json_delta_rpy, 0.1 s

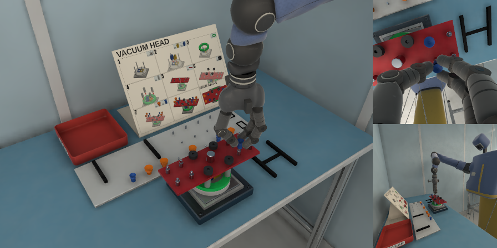R 624 -161 176, -2 -5 -100, -23 -97 6, 5, tips 0 -14 176, 15 13 178, -15 14 177. Base. Camera 101 261 755, 70 -35 -63, -45 -89 0

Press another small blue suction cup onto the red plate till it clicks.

{"arm": {"position": {"x": 0.3, "y": 0.1, "z": -2.4}, "grip": 0.00}}
